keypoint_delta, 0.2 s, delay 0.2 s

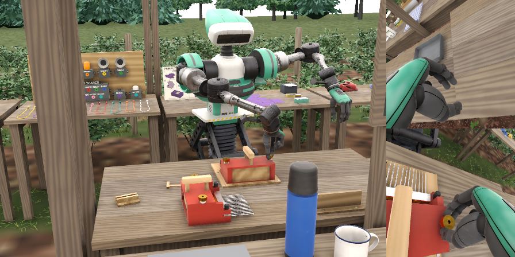R 293 567 1543, 0 100 0, 34 0 94, 20, tips 15 28 124, 23 63 125, 6 64 125, -10 40 66, -22 40 59. L 663 497 1822, 1 100 1, -44 0 90, 32, tips 15 -23 124, 24 -70 126, 6 -70 125, -10 -40 66, -21 -39 59. Base. Camera 1505, -1 28 96, 100 3 0

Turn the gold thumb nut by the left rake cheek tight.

R500501499505499516494499485t502526491i498488496m499486494r500500495l501501497 L500500499501500497497500505t500501500i500499499m500499500r500500500l500500500 B500500500
